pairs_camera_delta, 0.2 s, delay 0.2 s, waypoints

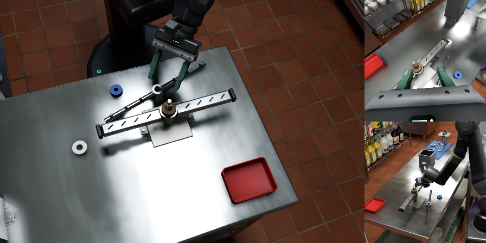R -45 -108 951, -34 86 38, -90 -41 11, 62. Camera 985, 8 -42 -90

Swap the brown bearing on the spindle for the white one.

position x=+15 y=+51 z=-9 rotation rx=-0.3 ry=-0.3 rz=-0.2
